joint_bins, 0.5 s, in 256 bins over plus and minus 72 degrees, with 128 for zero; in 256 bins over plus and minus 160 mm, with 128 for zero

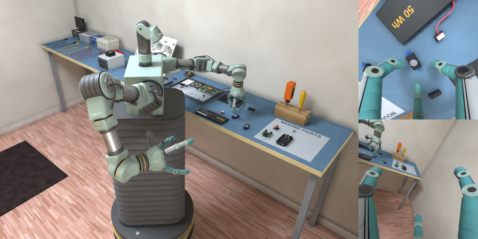R joints 32 136 -108 118 15 96 85, 177 -487 1099, 88 47 -8, 47 -88 -4, 142, tips 0 -82 147, 71 41 147, -71 41 147. L joints 72 34 -71 92 -147 123 138, 532 191 882, 0 0 -100, -59 81 0, 56, tips 0 36 147, 31 -18 147, -31 -18 146. Torso joints 345. Base. Camera 137 -1358 1788, 3 84 -53, 100 -4 -1

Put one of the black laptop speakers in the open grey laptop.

128 128 128 128 128 128 128 255 128 128 128 128 128 128 128 128 128 121 126 128 125 125 121 130 100 128 128 128 128 128 128 128 128 128 128 128 128 128
